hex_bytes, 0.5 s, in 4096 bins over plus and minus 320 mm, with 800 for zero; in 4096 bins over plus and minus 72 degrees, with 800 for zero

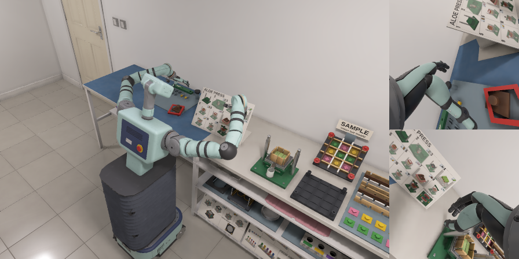R 302 927 1317, 0 100 -1, 57 1 82, 17, tips 13 24 105, 20 54 105, 5 54 105. L -85 1027 1869, 1 99 14, -97 4 -22, 81, tips 12 29 92, 18 -107 92, 4 -108 93. Base. Camera 1240, 2 61 79, 100 -3 0

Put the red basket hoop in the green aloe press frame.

800800800800800800C788008008008008008008008008008988A9A478707B7A01000800800800800800800800800800800800800
